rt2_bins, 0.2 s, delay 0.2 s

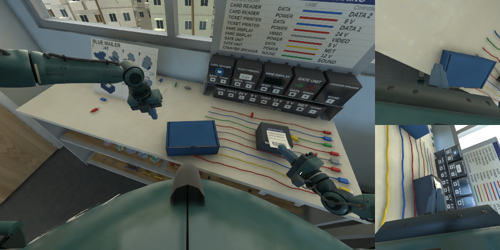R 406 -364 839, 94 30 -19, 21 -5 98, 0. L 527 135 894, 11 -15 -98, 2 -99 16, 0. Base. Head 0 50. Camera 107 0 1337, 64 0 -77, 0 -100 0

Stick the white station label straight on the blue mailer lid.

0 120 130 144 128 128 128 255 128 128 128 128 128 128 255 128 128 128 128 128
